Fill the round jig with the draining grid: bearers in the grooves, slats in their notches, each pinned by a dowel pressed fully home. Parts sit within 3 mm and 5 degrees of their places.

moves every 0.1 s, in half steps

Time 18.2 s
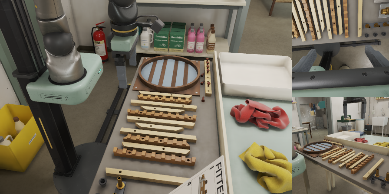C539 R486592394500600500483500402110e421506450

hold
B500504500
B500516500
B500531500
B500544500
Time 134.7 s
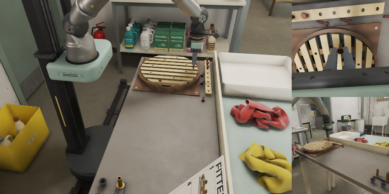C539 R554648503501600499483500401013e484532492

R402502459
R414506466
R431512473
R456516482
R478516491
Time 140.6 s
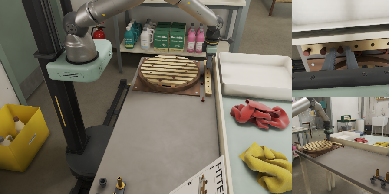C539 R580664523500600500483500401021e505559504

R500508500
R500504500500500500479
hold
hold
hold
R500496500
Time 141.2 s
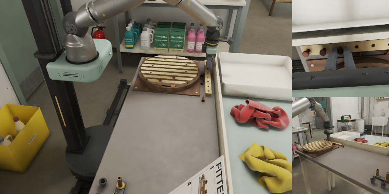C539 R580665523500600500483500401013e505560504

R500482500
R496464498
R480442496
R460430492
R430442486
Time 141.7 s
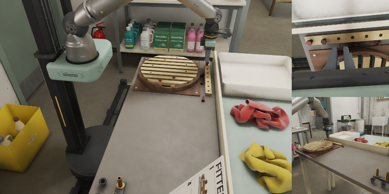C539 R576653522501600500483500401013e500549503

R404466480
R392482479
R390492478e437434480
R390498478e439442481
R388500477
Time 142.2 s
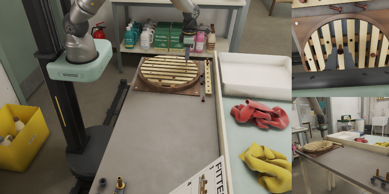C539 R550648517501600500483500402013e482529498

R387500479
R388500477
R391502476
R394504480
R406506482
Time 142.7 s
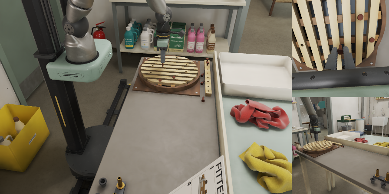C539 R516649511501600500483500401013e465516498

R422510485
R450516490
R474518496
hold
R498502499
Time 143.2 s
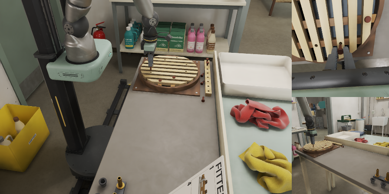C539 R503652509500600500483500401013e461514499

hold
hold
R500510500
R501518498
R501518498
